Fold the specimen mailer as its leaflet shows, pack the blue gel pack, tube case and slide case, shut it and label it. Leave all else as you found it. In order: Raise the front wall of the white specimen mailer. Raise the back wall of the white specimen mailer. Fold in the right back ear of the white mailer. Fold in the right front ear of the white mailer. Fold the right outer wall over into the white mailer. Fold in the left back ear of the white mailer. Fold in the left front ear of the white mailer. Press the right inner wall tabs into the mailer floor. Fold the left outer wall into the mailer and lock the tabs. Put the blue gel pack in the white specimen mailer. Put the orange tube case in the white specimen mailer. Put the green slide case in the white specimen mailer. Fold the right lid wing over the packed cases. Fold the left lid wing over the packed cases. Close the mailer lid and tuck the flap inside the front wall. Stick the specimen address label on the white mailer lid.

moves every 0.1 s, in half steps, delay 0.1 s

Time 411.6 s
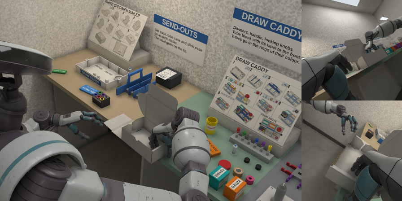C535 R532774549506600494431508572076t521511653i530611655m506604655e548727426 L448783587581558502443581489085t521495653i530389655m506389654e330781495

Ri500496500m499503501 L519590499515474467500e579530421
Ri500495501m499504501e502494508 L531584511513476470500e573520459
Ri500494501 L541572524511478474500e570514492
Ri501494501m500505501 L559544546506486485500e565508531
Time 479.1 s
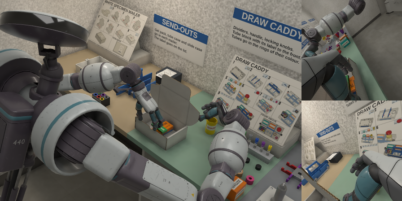C535 R580747587430559541551500586069t521513653i530603655m505603654e561736438 L515757579509599508425502566079t521492653i529393655m506393654e389737616

hold
L501504503
L501492503498500499500t502499500i501501500
L502480501i501501500
L500472500t501500500
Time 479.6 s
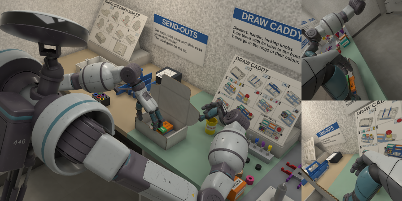C535 R580748587430559541551500586069t521513653i530603655m505603654e561737438 L515757579509599508425502566078t521491653i530392655m506393654e389737616

L498470499t499500500
L498474499
R500502500 L500484500
Li499500500
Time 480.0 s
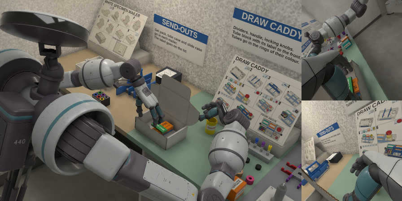C535 R580747587430559541551500586069t521513653i530603655m505603654e561736438 L515751579510599507425502566078t522491653i530393655m506393654e390735617

hold
hold
L501514498
L501530498
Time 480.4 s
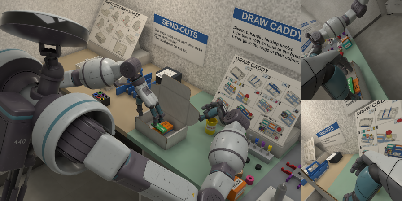C535 R580747587430559541551500586069t521513653i530603655m505603654e561736438 L515750579509599507425502566078t521491653i529393655m506393654e390735617

L500534500
L499528502
L500524500
L500522500
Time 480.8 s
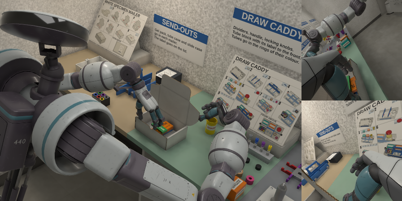C535 R580747587430559541551500586069t521513653i530603655m505603654e561736438 L515756579509599507425502566078t521491653i529393655m506393654e389737616

L500518500
hold
Li501500500
Lt502499500
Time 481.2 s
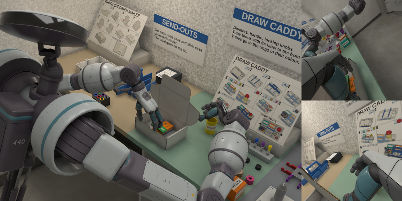C535 R580747587430559541551500586069t521513653i530603655m505603654e561736438 L515757579509599508425502566078t520492653i529393655m506393654e389737615

L501514503t503499501
L501504503i501500500
L499492502
L500480500
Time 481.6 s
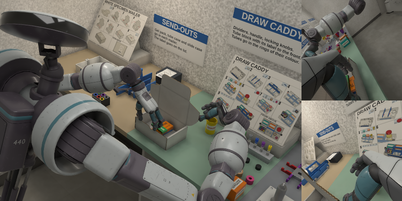C535 R580747587430559541551500586069t521513653i530603655m505603654e561737438 L515757579509599508425501566077t521491654i530393654m506393654e389737616

L500472500
L500470500t499501499
L500474500
L500484500
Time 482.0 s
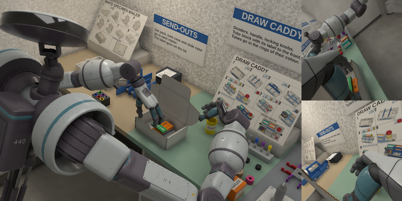C535 R580747587430559541551500586069t521513653i530603655m505603654e561736438 L515751579509599507425502566077t522491653i530393654m506393654e390736617

hold
hold
hold
L500516500
L500530500
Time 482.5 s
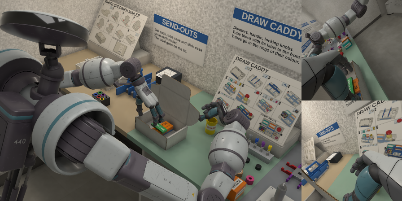C535 R580747587430559541551500586069t521513653i530603655m505603654e561736438 L515750579509599507425502566078t522492653i530393654m506393654e390735617

L500534500
L500528500
L500524500
L500522500
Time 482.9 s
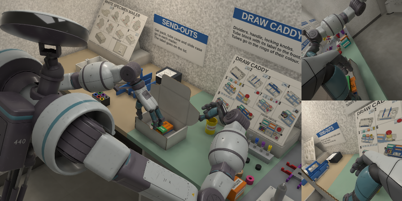C535 R580747587430559541551500586069t521513653i530603655m505603654e561736438 L515756579509599507425502566078t522492653i530393654m506393654e389737616

L500516500
Lt500499501
L501516503t501499501
hold
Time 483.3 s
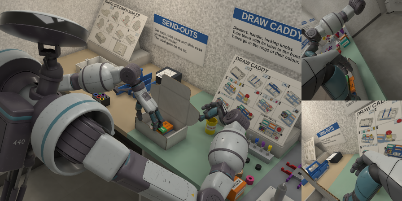C535 R580747587430559541551500586069t521513653i530603655m505603654e561736438 L515757579509599508424502566079t520492653i530393654m506393654e389737615

L501514503t501499501
L501504503
L501492503t502499500
L501482503t502499500
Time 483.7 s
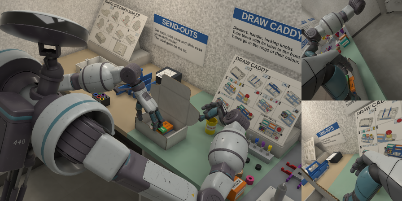C535 R580747587430559541551500586069t521513653i530603655m505603654e561737438 L515757579508599508424501566078t521491654i530393654m506393654e389737616

L500472500t501500500
L498470499t500501500
L498472499t499501500
L500484500
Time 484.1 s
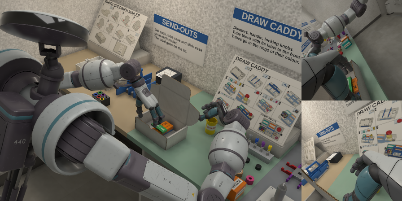C535 R580747587430559541551500586069t521513653i530603655m505603654e561736438 L515752579509599507425502566078t522491654i530393654m506393654e390736617

hold
hold
hold
L500516500
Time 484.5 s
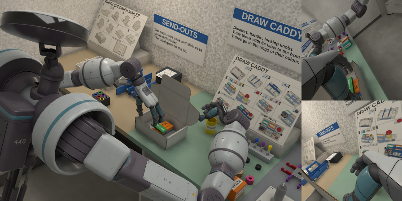C535 R580747587430559541551500586069t521513653i530603655m505603654e561736438 L515750579509599507425502566078t521491654i530393654m506393654e390735617

L500532500
L500536500
L500530500
L500528500
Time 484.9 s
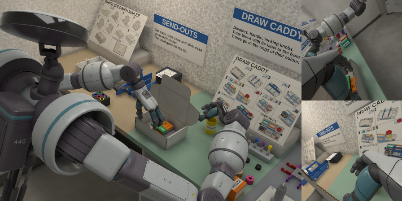C535 R580747587430559541551500586069t521513653i530603655m505603654e561736438 L515756579509599507425502566078t521491654i530393654m506393654e389737616

L500526500
L500524500
Lt502499500
Lt503499500
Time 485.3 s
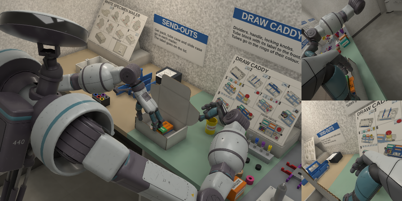C535 R580747587430559541551500586069t521513653i530603655m505603654e561736438 L515757578509599509424501566079t519492653i530393654m506393654e389737615

hold
R501500498 Lt504498500
R491504481500506500500
R481508461500512500500 Lt505498501
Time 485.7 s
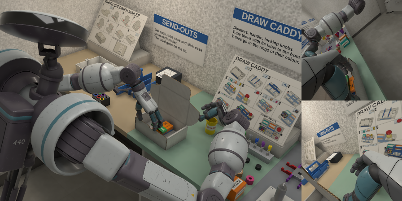C535 R579747586431559542551500586069t521513653i530603655m505603654e561736438 L515758579509599508425501566079t519492653i530393654m506393654e389738615

R465506457500520500500 L501522503i500500501
R457504463500524500500 Lt505498501
R445504479500524500500
R438504499500526500500t502496500 Lt505497501
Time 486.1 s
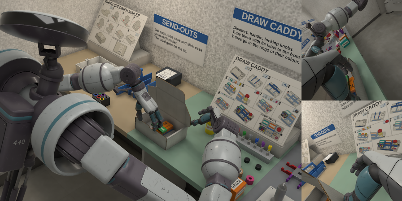C535 R572749578438559551564500577066t520516653i530603655m505603654e559737422 L515757578509599508425502566079t520493653i530394655m506393654e389738615

R441504519501526503500t503495500
R449504535501526503500t503494500 Lt505496501i499498500
R466504550500528500500 Lt506497501
R485504558500528500500
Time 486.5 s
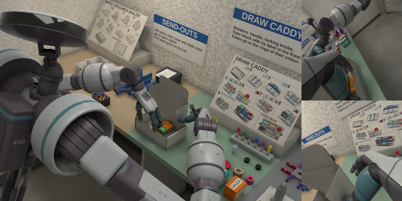C535 R561749582449559563577500563071t521512653i530603655m505603654e555741418 L515757579509599508425501566078t520492653i530393655m506393654e389738615

R504504560500526500500t502499501
R521506556500522500500t502500501 Lt503498500i500501500m500501500
R526504543500514500500t502502501 Lt502494500i500503500m500502500
R521504528 Lt502491500i500506500m500503500
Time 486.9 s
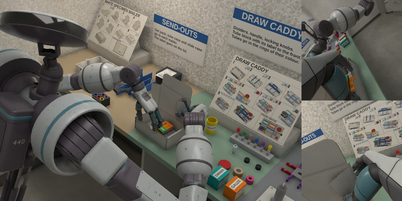C535 R563749593460559570587500550074t522508653i530603655m505603654e548752431 L515757579509599509425501566078t520491653i529393655m506393654e389737615

R514504515t501504500
Rt501506500 Lt502493500i500504500m500501500
Lt502495500m500499500
R500502500t501507500 Lt502496500i501503500
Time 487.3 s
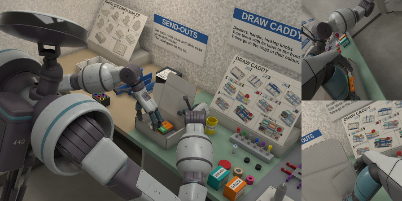C535 R564749595461559571587500549073t522509653i530603655m505603654e548752434 L515757578509599509425501566077t519491653i529393655m506396654e389738615

R486502480500494500500t501507500 Li501502500m500498500
R475502455500484500500t501507500e517474443 Lt502497500
R484500440500476500500e534448425
R507500437499470502500e545428427 Lt502498500i500502500
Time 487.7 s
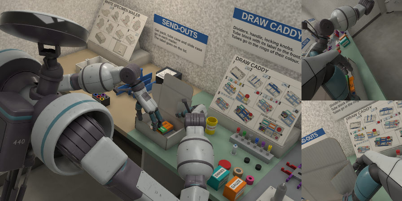C535 R560749588456559568584499555068t523515654i530603655m505603654e549750428 L515758579509599508424501566078t520492653i530392654m506394654e389738615

R536500449499466502500t499502499e550422446 Li500501500
R555500465499466502500t499499500 Lt502498501e491502499
R542500483500478500500t499497500 Lm500499500
R519498495t499496500
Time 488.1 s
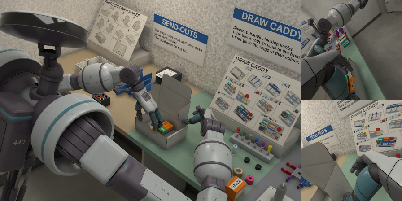C535 R567748578442559556569500572066t522516653i530603655m505603654e558736417 L515758579509599508424501566078t519492653i530393654m506394654e389737616

hold
hold
hold
hold
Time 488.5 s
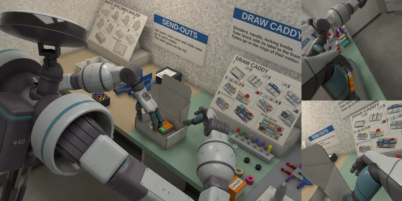C535 R567748577441559555568500573069t521513653i530603655m505603654e559734416 L515758579509599509424501566078t519492653i530393654m506393654e389737616

R504504505
R504506505
R504506505
hold
hold
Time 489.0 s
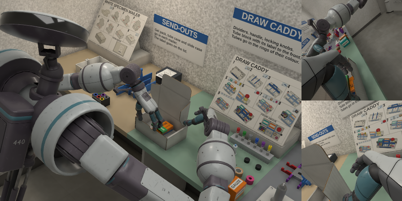C535 R568749578441559555568500573069t521513653i530603655m505603654e559734417 L515758579509599509424501566078t519492653i530393654m506393654e389737616

R512500479 L501502503
R518496453t500499500i500502500m500502500 L500484504
R505490429500492496500t500496500i500504500m500505500 L495464509
R482486411501484487500 L485454517497498498500i500502500m500502500
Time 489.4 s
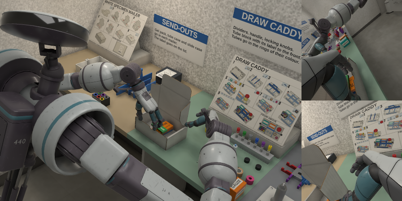C535 R570749573441559555568500573070t521513653i530603655m505603654e559733412 L515756579509599508425501566077t521490653i530393654m506393654e389736616

R470484404498482483500 L471466550486486501500i500501500m500501500
R463488409499480481500 L461484583472474504500t500496500i500504500m500501500
R455494439500472477500 L457494602465468505500t500500499i500502500m500501500
R445500470497466473500 L457496605465466505500t500501500
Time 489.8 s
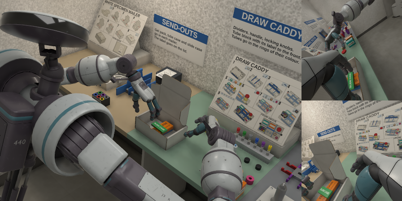C535 R565745553442566548558492581077t521509653i530606655m505607654e558722394 L510749589508600498419507558075t521490654i530395654m506394654e381733618

R437502498498462468500 L457496605465466505500t500495500i500505500m500503500
R433506512499460467500 L457496602465466505500t500498500i500501500m500501500
R428508520499460467500 L455496601467466504500t500497500i500502500
R428508520499460467500 L456496599467466504500t500501500i500498500m500501500
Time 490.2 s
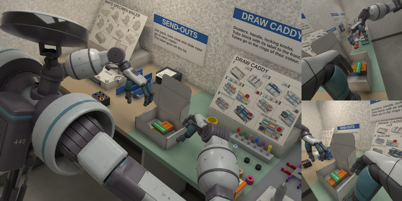C535 R552746550449579533532482593077t521509653i530606655m505608654e559722395 L500747610508596474407517532068t521486653i530399654m506396654e367731618

R427508522499460467500e514512555 L460496600466466506500m500501500
R429508523499462467500e515512557 L469498597465466505500
R435508527499462467500 L490498589465464505500
R442510531499462467500 L513506573465464505500
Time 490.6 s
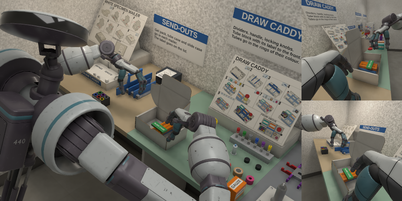C535 R537748554463591520499479598077t521509653i530606655m505608654e562725406 L492745630515587453402518503069t521487653i530397654m506397654e359729617

R454506536500462468500 L535506562465464505500e524506502
R463508536499460467500 L548508556465462505500
R470508540500462465500 L552508549465462505500
R474508545500462465500 L556508539465464505500
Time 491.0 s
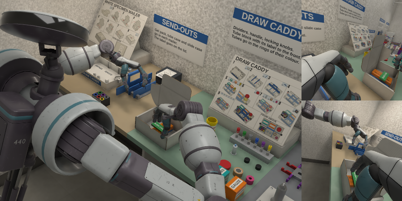C535 R528750561483598511467484593077t521509653i530606655m505608654e565728423 L499745644527572436404511472069t521487653i530397654m506397654e364731617

R475510546499462467500 L567506520473472503500
R478508542499464469500 L580504494486482501500
R486504524499478481500 L589504466495492501500
L591502447e556510500
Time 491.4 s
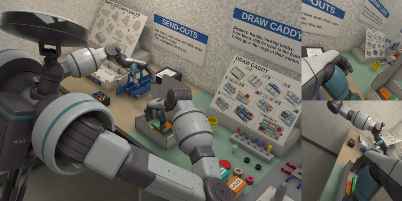C535 R523752570505600508440496580077t521509653i530606655m505608654e566728442 L513745649538559429412500453069t521487653i530397654m506397654e374734617

R501500498 L592498438e557508498
R499500497502500501500 L585500441e553508496
L553500464
hold
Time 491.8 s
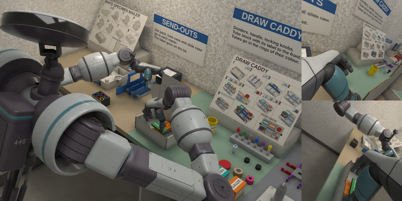C535 R523752571508599509437498578077t521509653i530607655m505608654e567727444 L532745638539558429412499452069t521487653i530397654m506397654e386736617

hold
hold
hold
L503500499
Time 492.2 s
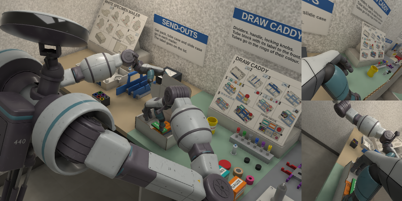C535 R523752571508599509437498577077t521509653i530607655m505608654e567728444 L533746636539559429412500452069t521487653i530397654m506397654e387736617

R501500498 L503500499
R499500497 L503500499
hold
R499500497
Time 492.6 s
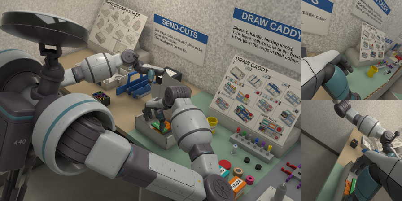C535 R523752571508599509437498578077t521509653i530607655m505608654e567728443 L534746636539559429412500452069t521487653i530397654m506397654e388736617

hold
hold
R504516500
R506530501500498500500
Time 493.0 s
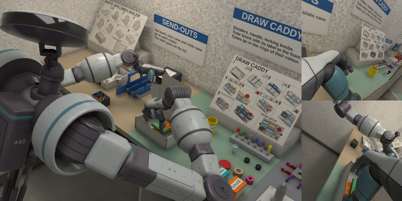C535 R523752570508599509437498578077t521509653i530607655m505608654e567728443 L534746636539559429412500452069t521487653i530397654m506397654e388736617

R504534500
R502528501
R500526500
R500532500
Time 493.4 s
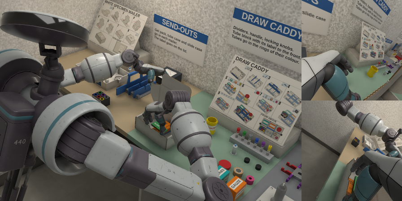C535 R524757571508599509436498577078t521509653i530607655m505608654e566729442 L534746636539559429412500452069t521487653i530397654m506397654e388736617

R503532499 L503504502
Ri500501500
Rt503501501
Rt504501501
